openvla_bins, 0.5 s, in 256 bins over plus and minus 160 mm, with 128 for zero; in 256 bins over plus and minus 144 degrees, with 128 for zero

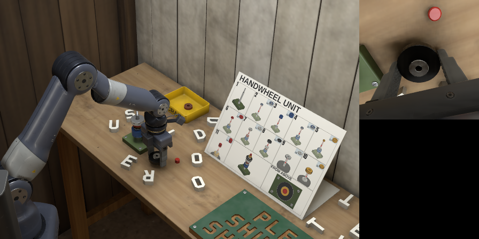R -75 127 1967, 0 79 61, 61 49 -62, 57. Base. Camera 2153, 0 -79 -61

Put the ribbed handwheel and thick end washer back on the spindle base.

123 56 83 128 126 127 110 128 128 128
